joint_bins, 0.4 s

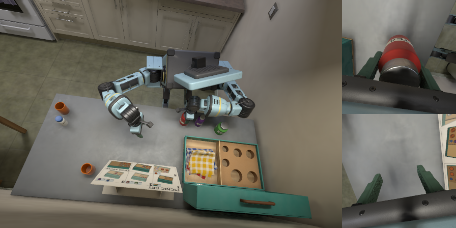R joints 139 59 -69 97 -69 109 -36, 508 -320 185, 2 24 -97, 99 -14 -1, 72. L joints 147 11 -89 111 -70 88 2, 384 -19 81, -1 0 -100, -99 13 1, 67. Torso joints 226. Base. Camera 842 -293 1111, -42 14 -90, 5 99 13

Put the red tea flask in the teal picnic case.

128 128 128 128 128 128 128 167 138 129 134 109 140 139 111 142 127 128 128 128
